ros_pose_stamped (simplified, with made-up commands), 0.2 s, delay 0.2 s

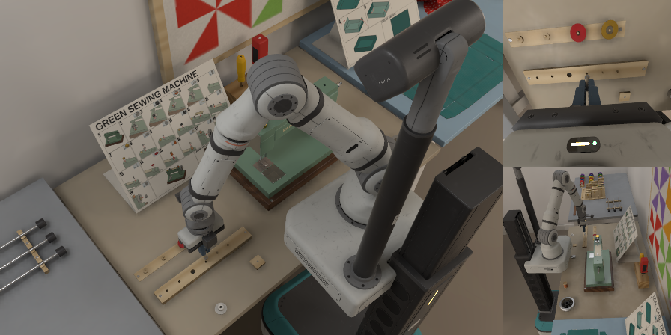R 243 397 863, 0 0 -100, 8 -100 0, 4. Base. Camera -357 694 2079, 49 -37 -79, -60 -80 0
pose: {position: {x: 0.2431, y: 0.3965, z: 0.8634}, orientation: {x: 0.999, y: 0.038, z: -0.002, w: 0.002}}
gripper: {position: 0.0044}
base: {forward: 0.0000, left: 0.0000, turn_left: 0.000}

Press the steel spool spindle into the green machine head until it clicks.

pose: {position: {x: 0.2568, y: 0.3456, z: 0.9349}, orientation: {x: 0.999, y: 0.038, z: -0.003, w: 0.002}}
gripper: {position: 0.0000}
base: {forward: 0.0001, left: 0.0000, turn_left: 0.000}
